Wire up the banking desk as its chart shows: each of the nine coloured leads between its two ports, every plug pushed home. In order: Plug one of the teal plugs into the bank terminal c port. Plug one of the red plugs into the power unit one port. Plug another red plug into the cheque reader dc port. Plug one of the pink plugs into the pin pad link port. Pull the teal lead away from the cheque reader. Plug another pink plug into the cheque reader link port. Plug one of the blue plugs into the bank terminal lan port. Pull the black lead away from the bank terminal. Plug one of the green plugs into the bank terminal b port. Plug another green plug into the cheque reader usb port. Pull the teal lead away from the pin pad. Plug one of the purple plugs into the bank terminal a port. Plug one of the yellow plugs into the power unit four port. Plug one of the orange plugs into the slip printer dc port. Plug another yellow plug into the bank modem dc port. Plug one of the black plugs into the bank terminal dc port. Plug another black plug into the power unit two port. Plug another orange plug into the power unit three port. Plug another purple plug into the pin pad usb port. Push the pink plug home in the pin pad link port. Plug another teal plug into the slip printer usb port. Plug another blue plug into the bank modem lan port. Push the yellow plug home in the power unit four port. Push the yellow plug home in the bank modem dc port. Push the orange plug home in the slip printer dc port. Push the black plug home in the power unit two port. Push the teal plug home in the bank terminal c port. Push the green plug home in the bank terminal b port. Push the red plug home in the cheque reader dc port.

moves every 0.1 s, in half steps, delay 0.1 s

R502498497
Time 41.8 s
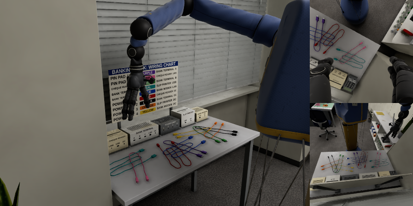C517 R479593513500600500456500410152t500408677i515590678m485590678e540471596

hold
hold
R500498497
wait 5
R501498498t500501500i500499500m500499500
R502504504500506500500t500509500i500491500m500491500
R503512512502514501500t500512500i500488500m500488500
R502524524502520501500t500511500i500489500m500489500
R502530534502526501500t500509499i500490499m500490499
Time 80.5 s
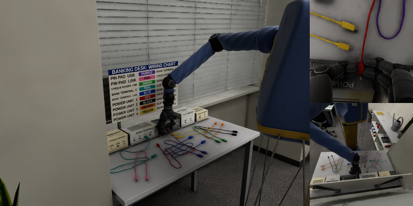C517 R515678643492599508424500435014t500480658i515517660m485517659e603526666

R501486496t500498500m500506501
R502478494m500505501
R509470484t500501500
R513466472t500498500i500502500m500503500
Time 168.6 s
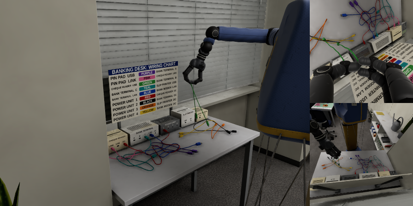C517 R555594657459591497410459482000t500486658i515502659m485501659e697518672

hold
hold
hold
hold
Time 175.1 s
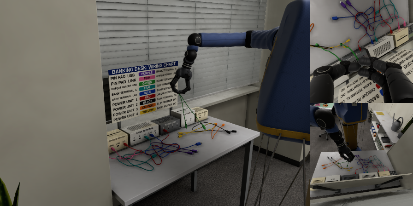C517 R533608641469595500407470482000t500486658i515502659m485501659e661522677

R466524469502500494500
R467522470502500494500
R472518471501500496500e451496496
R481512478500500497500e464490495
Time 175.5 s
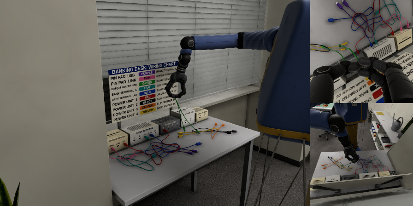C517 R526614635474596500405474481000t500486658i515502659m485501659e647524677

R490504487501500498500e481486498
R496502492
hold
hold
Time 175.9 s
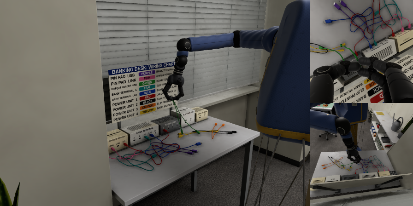C517 R522617632475597501405476481000t500486658i515502659m485501659e641521676

hold
hold
hold
hold
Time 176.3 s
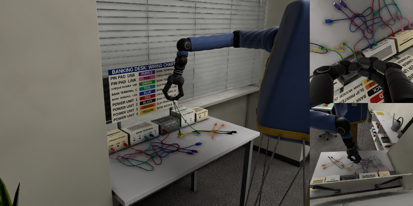C517 R522617632475597501405476481000t500486658i515502659m485501659e640521676

hold
hold
hold
hold
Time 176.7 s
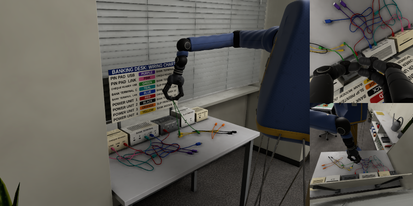C517 R522617632475597501405476481000t500486658i515502659m485501659e641521676

hold
R506496505
R511494516
R519492532
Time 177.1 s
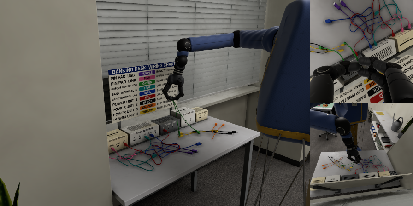C517 R523617633475597501405476481000t500486658i515502659m485501659e641521676

R524490541499500502500
R527490548
R529490552
R529490552500502503500e553492502
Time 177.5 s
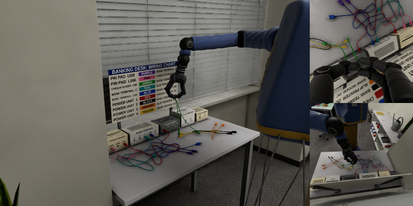C517 R527615642474597500405475481000t500486658i515502659m485501659e650521677

R530488547e552492501
R532484547500500503500
R532484547
R535482546500500503500
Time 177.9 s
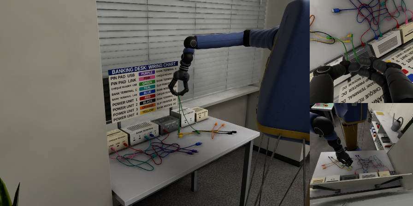C517 R533613653473596500405473482000t500486658i515502659m485501659e661520678

R536480545499500504500
R536478542499500504500
R537476540499500504500
R538472536499500504500
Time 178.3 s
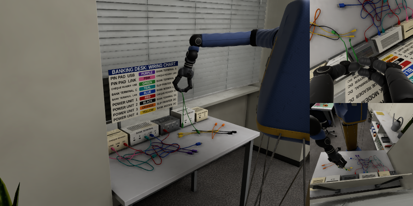C517 R541610663470595499406471482000t500486658i515502659m485501659e673519677

R537464530499500504500
R533456522500500507500
R531448516500500507500
R527444508498500506500
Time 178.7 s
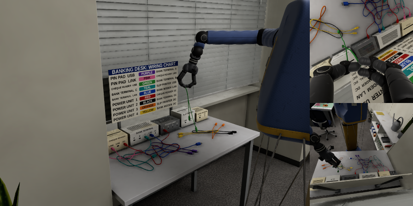C517 R548603671466594499408467482000t500486658i515502659m485501659e685518675

R521440498498500506500
R518440493500500507500
R514442488500500507500
R513446490498500506500
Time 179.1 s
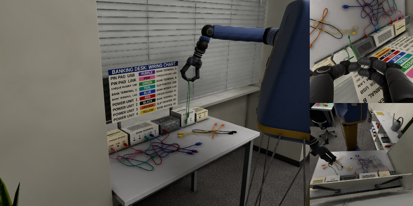C517 R553591671461592498409462482000t500486658i515502659m485501659e694517673

R512454491
R508468493499500502500
R505480494500500503500
hold
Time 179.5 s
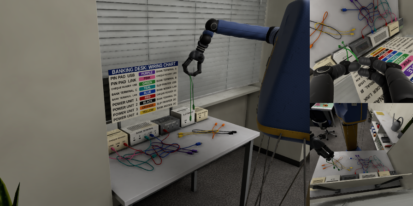C517 R555582670458591497411459483000t500486658i515502659m485501659e698516672

hold
hold
hold
hold
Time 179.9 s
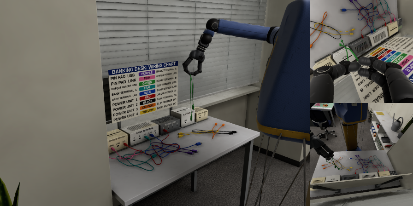C517 R555581670457590498411458482000t500486658i515502659m485501659e699516672

hold
hold
hold
hold
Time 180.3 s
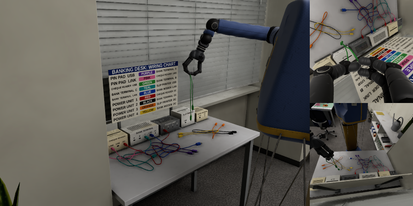C517 R555581670458590497411458482000t500486658i515502659m485501659e699516672

hold
hold
hold
hold
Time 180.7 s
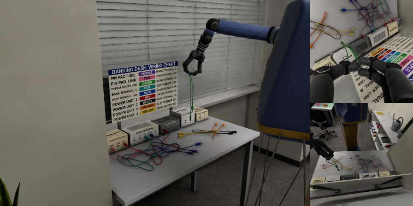C517 R555581670458590497411458482000t500486658i515502659m485501659e699516672

hold
hold
hold
hold
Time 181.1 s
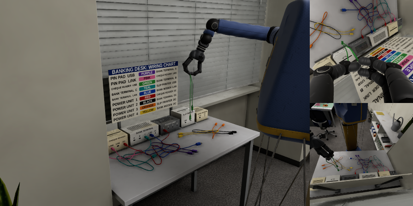C517 R555581670458590497411458482000t500486658i515502659m485501659e699516672

hold
hold
hold
hold
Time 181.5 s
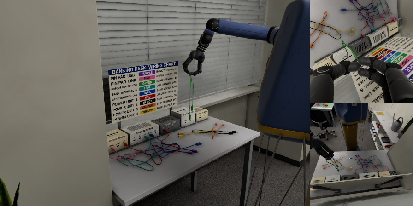C517 R555581670458590497411458482000t500486658i515502659m485501659e699516672

hold
hold
hold
hold
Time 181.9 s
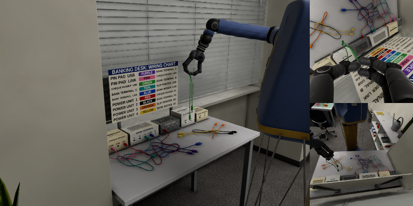C517 R555581670458590497411458482000t500486658i515502659m485501659e699516672

hold
hold
R499496492
R495494486500498500500
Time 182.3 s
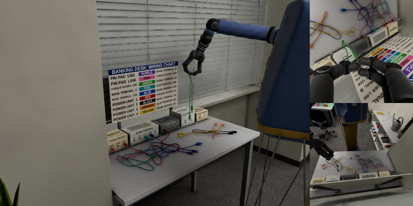C517 R555581670458590497411458482000t500486658i515502659m485501659e699516672

R492496477
R490496467502496501500
R486496455503494500500e490494503
R484496445503492500500
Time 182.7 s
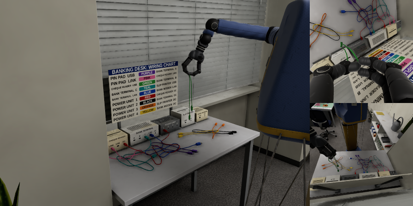C517 R553581665457590497412458480000t500486658i515502659m485501659e697516672

R478496433504492501500
R473498422504490501500
R470496413504488501500
R466496402504488501500
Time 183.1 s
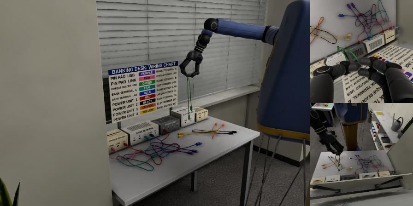C517 R548581651457590497413458473000t500486658i515502659m485501659e691514674

R463498392506486502500e436492509
R461498386506486502500e427490510
R459496382506484502500e414490508
R457496380506484502500e404490505
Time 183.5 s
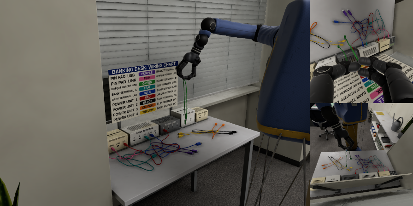C517 R540581628457590497417459463000t500486658i515502659m485501659e675512676

R457496380506484502500e394490501
R458496379506484502500e388486496
R460498380506484502500
R458498379506484502500
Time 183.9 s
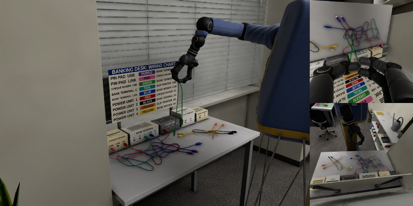C517 R530581603456590497423460451000t500486658i515502659m485501659e650509677

R458498379507484500500
R457496380507486500500e365478467
R457496380506486502500e370476457
R460496380506484502500e373476450
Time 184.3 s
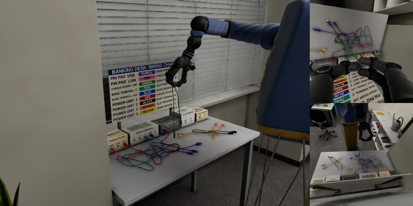C517 R521581577456590496429462441000t500486658i515502659m485501659e619505671

R463498385506484502500e386450445
R467504393504486501500e404416438
R475510406504488501500e421410436
R481514418504488501500e430442440
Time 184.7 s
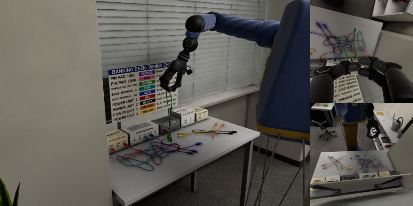C517 R513582554455589496436465432000t500486658i515502659m485501659e592492658

R488520433503490502500e444486458
R496528445502492501500e453512470
R509534462502492501500
R516538472503494500500
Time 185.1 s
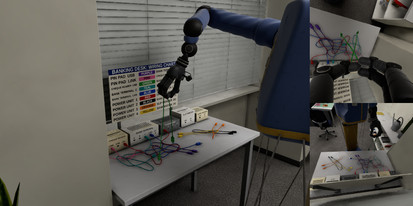C517 R510587541455589496441466427000t500486658i515502659m485501659e577484646

R526544485502496497500
R532548497502498491500
R542552511502498487500
R547554520502500487500e514530515
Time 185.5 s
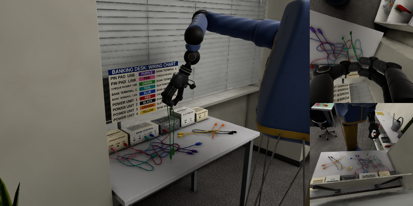C517 R516598539459591496442470425000t500486658i515502659m485501659e572490644

R554558525502500487500
R557558528504500485500e522532524
R557558530504500485500e521502516
R557558530504500485500e522498517
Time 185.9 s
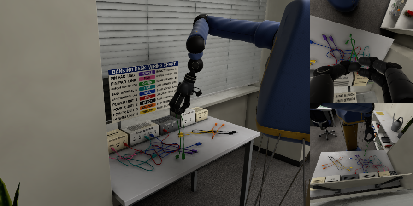C517 R528611545468595498439478424000t500486658i515502659m485501659e574496647

R557558530504500485500
R559560532504500485500
R558560533504500485500
R558560533504500485500
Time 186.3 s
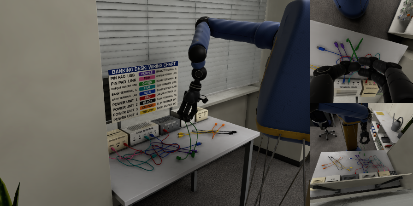C517 R541624553478598500437486424000t500486658i515502659m485501659e578500651

R557560530504500485500e528540523
R554560531504500485500e526538519
R554560531504500485500
R554560531504500485500
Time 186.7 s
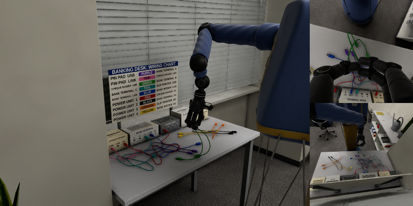C517 R553638561489599502436494423000t500486658i515502659m485501659e583509655

R553560532503500490500
R553558532500500493500
R553556532501500496500e566558535
R553556532e572558534
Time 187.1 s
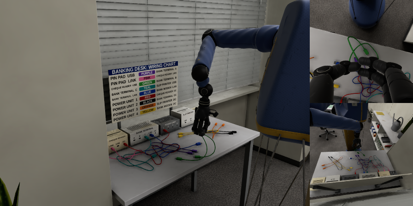C517 R564651568496600503436499423000t500486658i515502659m485501659e591519660

R552554531
R547552530
R546550529
R546548529
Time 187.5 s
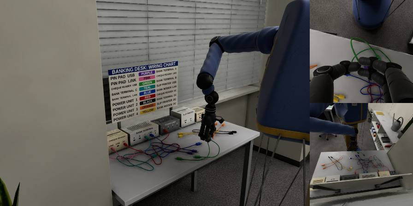C517 R575664576496600503436500423000t500486658i515502659m485501659e605531666

R541542528
R536538525
R533534522e572530514
R530528520e581536516
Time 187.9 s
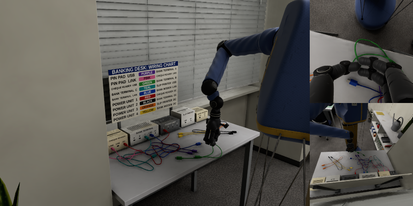C517 R584673582496600503436500423000t500486658i515502659m485501659e619537670

R525524516
R522520511
R517516508
R512512507
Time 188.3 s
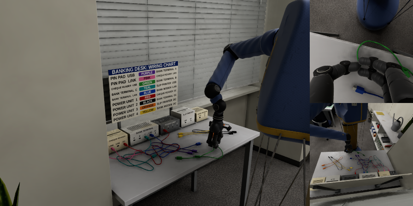C517 R589679586496600503436500423000t500486658i515502659m485501659e630543672

R509506504
R506502502
hold
hold
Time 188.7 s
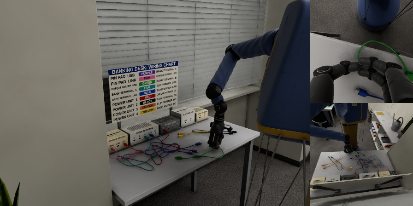C517 R590680587496600503436500423000t500486658i515502659m485501659e634544673

hold
R499500502500508500500
R495500506500518500500
R491500516500532500500
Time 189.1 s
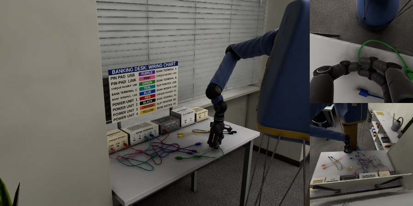C517 R590681588496600503433500426000t500486658i515502659m485501659e634544673

R489500522500542500500
R487500520500540500500
R488498519502536501500e509494502
R492498514502526501500e506492502
